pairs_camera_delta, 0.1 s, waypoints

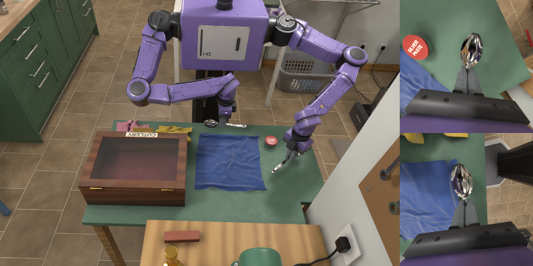R 99 -43 1228, -3 68 73, 0 -73 68, 6. L 364 94 1124, -4 68 73, 63 58 -51, 6. Base. Camera 931, 4 -68 -73

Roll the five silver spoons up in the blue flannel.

R: position x=+0 y=+37 z=-48 rotation rx=+0.3 ry=+0.2 rz=+0.4 grip=-3 | L: position x=-20 y=-7 z=-5 rotation rx=-0.3 ry=+5.9 rz=+6.4 grip=-2 | base forward=+0 left=+0 turn_left=+0.0
